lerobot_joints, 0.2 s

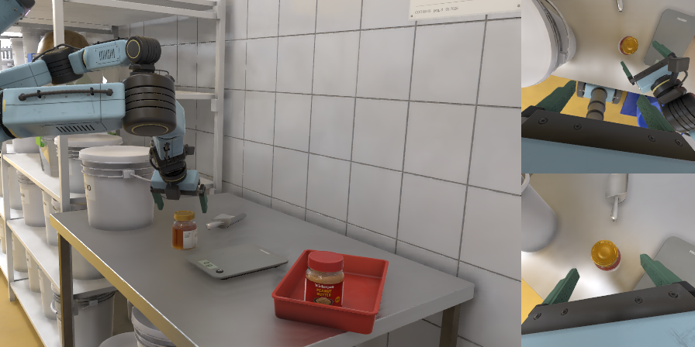R joints 100 37 -119 104 -106 33 -149, 525 -94 129, 41 43 -80, 72 -69 0, 110. L joints 109 10 -90 77 108 -97 69, 457 -1 325, 0 0 -100, 0 -100 0, 110. Torso joints 292. Camera -82 -1259 466, 59 79 -18, 81 -59 4
{"right_j1.pos": 100.3, "right_j2.pos": 37.4, "right_j3.pos": -118.8, "right_j4.pos": 103.6, "right_j5.pos": -106.3, "right_j6.pos": 32.6, "right_j7.pos": -149.4, "right_grip.pos": 100, "left_j1.pos": 109.4, "left_j2.pos": 9.6, "left_j3.pos": -90.1, "left_j4.pos": 77.3, "left_j5.pos": 108.1, "left_j6.pos": -97.1, "left_j7.pos": 68.9, "left_grip.pos": 100, "t1.pos": 291.5}

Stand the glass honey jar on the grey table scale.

{"right_j1.pos": 96.8, "right_j2.pos": 34.3, "right_j3.pos": -118.6, "right_j4.pos": 99.9, "right_j5.pos": -109.1, "right_j6.pos": 31.2, "right_j7.pos": -147.7, "right_grip.pos": 100, "left_j1.pos": 109.4, "left_j2.pos": 9.6, "left_j3.pos": -90.2, "left_j4.pos": 77.2, "left_j5.pos": 108.1, "left_j6.pos": -97.1, "left_j7.pos": 68.9, "left_grip.pos": 100, "t1.pos": 291.5}
